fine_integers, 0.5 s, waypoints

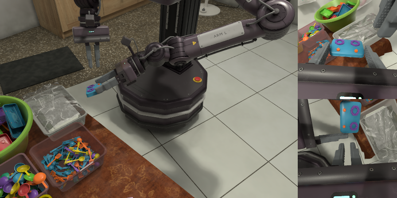R 489 88 181, 25 27 -93, 86 -50 9, 12. L 523 151 143, 82 -43 -36, -55 -75 -35, 77. Camera 873 673 647, -55 -48 -68, -67 74 2
48899,8816,18149,-25732,-15119,-5500,1223,52325,15103,14339,23129,-10805,17404,7693

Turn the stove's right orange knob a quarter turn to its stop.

46703,6081,19024,-25735,-15127,-5467,1223,53357,27577,13702,22948,-8371,18014,6728
